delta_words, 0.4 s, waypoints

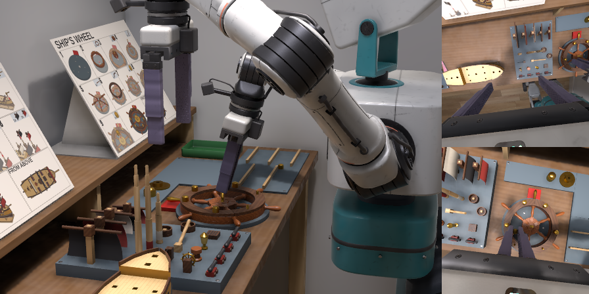R 3 505 1478, -25 97 6, 26 0 97, 14. L -84 295 1162, 0 100 0, 26 0 97, 128. Base. Camera 584, 0 27 96, 100 1 0

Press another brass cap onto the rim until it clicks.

R right 48 down 17 near 6 tipright 1 close 14 L away 1 tipaway 0 B500500500
